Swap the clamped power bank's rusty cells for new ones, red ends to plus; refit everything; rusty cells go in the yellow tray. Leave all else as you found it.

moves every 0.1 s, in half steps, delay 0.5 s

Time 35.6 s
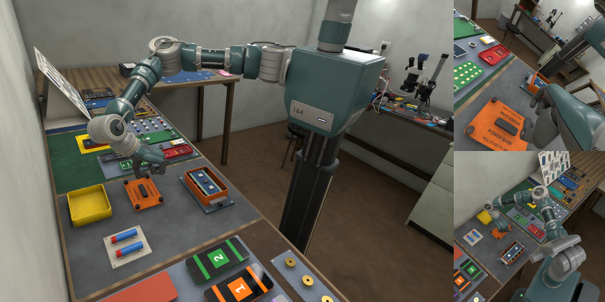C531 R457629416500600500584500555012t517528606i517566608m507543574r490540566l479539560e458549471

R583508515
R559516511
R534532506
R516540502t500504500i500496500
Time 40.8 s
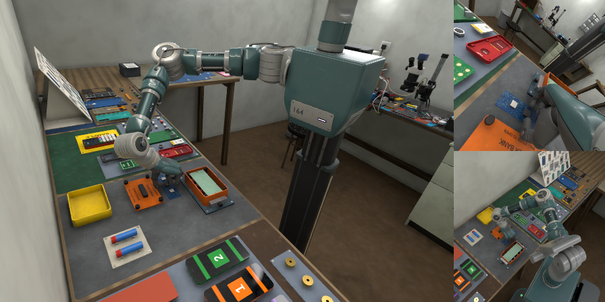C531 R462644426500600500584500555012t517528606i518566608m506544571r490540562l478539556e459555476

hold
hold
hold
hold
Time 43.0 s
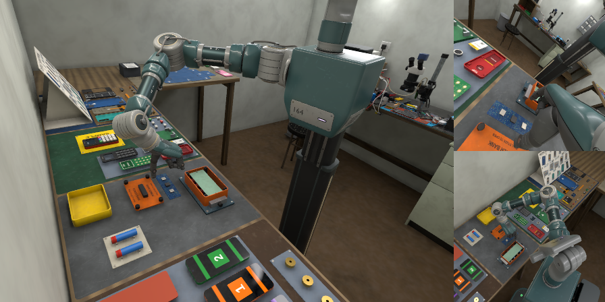C531 R465630426499600502584500555051t515502624i515592626m506543574r490540566l479539559e459548479

R570500491515500507500t500502500i500498500r500500501l500500501e498500446
R550516495511500507500e500504455
R527524498
R513524499502500500500
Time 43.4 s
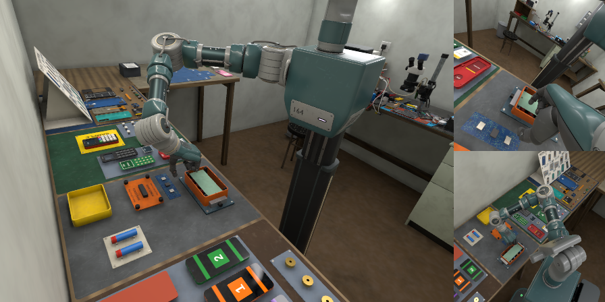C531 R482627424492598516584498555034t515513624i515581625m506543574r490540566l479539559e458548470

R504516501
hold
hold
hold
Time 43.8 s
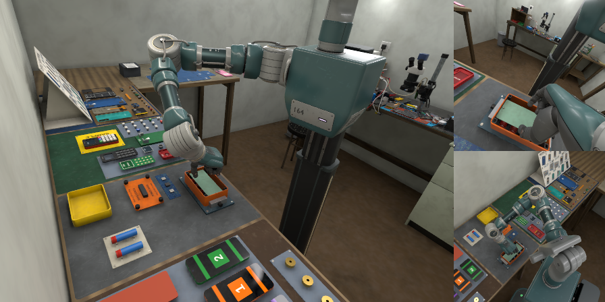C531 R494628423486596525584498555026t515518624i516576625m506543575r490540567l479539560e458549461

hold
hold
hold
R502510498
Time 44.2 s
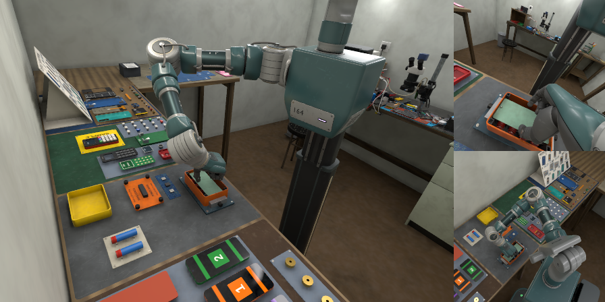C531 R495631423486596526584498554026t515518624i516576625m506543575r490540567l479539560e458550460

R502520498
R502524498
R502520498
hold
R504504501i499500500
Rt499502500i499498500
Rt499504500i499496500
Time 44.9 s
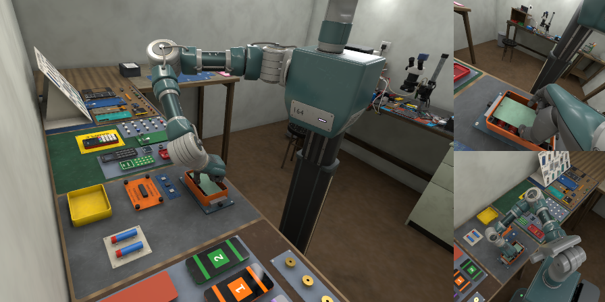C531 R495635422486596526584498555026t515518624i516576625m506543575r490540567l479539560e458552459

hold
Rt499504500i500496500
Rt499501500i500499500r500500499
Rt499506499i500494499m500500498r500500498l500500499
Rt500511498i501490498m501500497r500500497l501500497
Rt500512498i501489498m501500497r500500497
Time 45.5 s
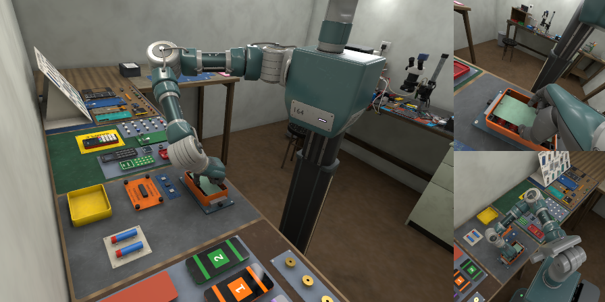C531 R495635422486596526584498555025t516518624i515574625m506543575r490540566l479539560e458552459

Rm500500497r500500497l501501497
Rm500500497r500500497
Rm500500497r500500497l500500498
Rm500500497r500500497l500500498
hold
R502500502m500500497r500501497l500501498
R502494500
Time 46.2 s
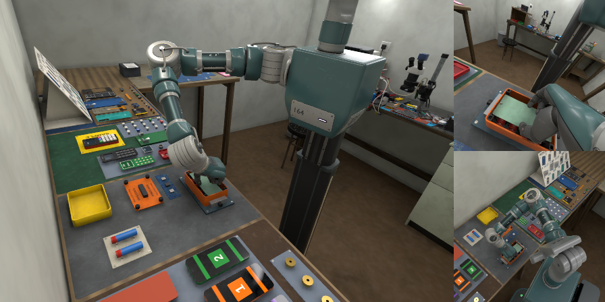C531 R495635422486596525584498555021t517522624i515573625m506543570r490540562l479540556e458552459

R502482500m500500497l500501498
R504472501t500507499i501492499m500501498r500501498l500501498
R504466501t499503500i500496500
R502468500t499502500i500497500m500501501r499501500l500500501
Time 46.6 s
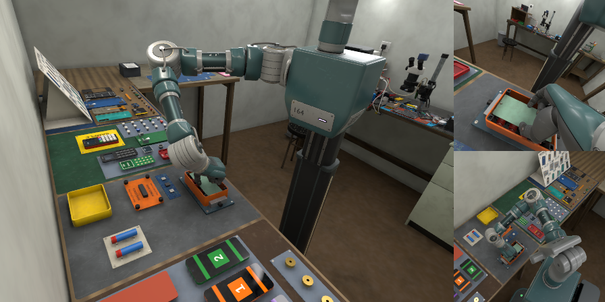C531 R495635422486596525584498555021t516522624i515573625m506543567r490540559l479540554e458552459

R502478498m500500502r499501502
R502490498m500500502r500500502l501499502
Rm500500502r500500502
hold
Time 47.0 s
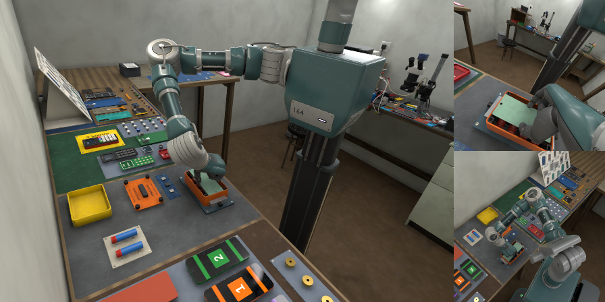C531 R495630422486596525584498554021t515522624i515572625m506544564r490542556l478542551e458550460

R502500498
R499500487
R494500472
R486500444
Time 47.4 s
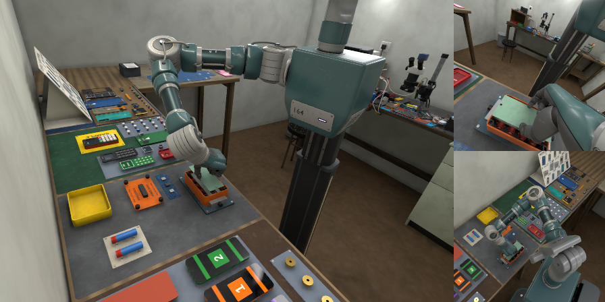C531 R495628422486596526584498554022t515522624i515572625m506544566r490542559l479541553e458549461

R477502421
R471502403e513502417
R470502399
R473510404
R478522417t500503499
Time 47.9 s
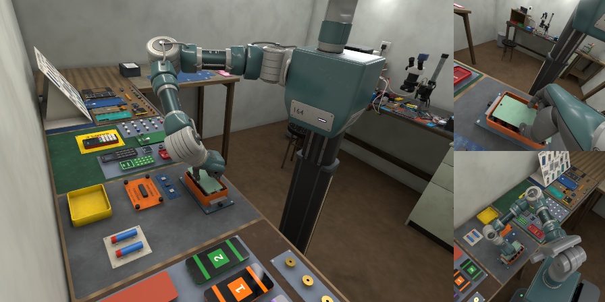C531 R493628417486596526584498554022t515522624i515572625m506544567r490542559l479540553e458549456

R485546447t500504499i500496499
R493562476t501506499i501494499m500500499r500500499l500501499
R499558496t500507499i501493499m500500498r500501498
R502542500t500506499i501494499m500500497l500501498
